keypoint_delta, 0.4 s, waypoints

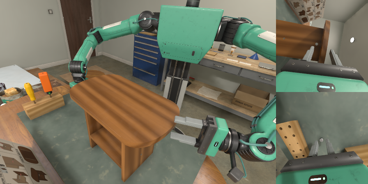R -318 535 757, 2 100 -1, -67 0 -75, 27. L 134 308 306, -96 0 27, 0 -100 0, 56. Base. Camera 772, 3 53 85, 100 -6 0

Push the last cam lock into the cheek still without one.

R502502500495501503496500502 L501500500499505500499495500 B500500500
